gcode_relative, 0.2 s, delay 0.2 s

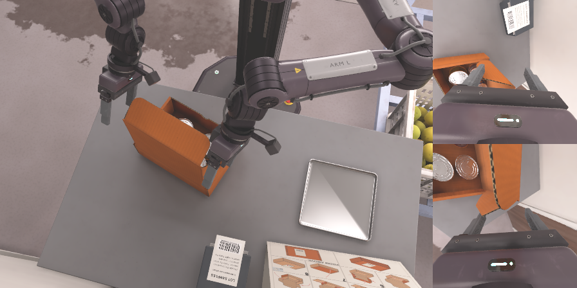R 548 -154 233, 51 -5 -86, 86 -7 51, 88. L 590 143 234, 50 -9 -86, 84 -17 51, 89. Base. Camera 833 269 1119, -32 -17 -93, -42 91 -2

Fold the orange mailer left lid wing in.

T1 G91 G1 X0.9 Y7.2 Z-2.9 A3.4 B2.8 C3.9 S84.0
T2 G91 G1 X-1.7 Y-7.1 Z-2.5 A-2.5 B4.0 C-3.7 S83.9
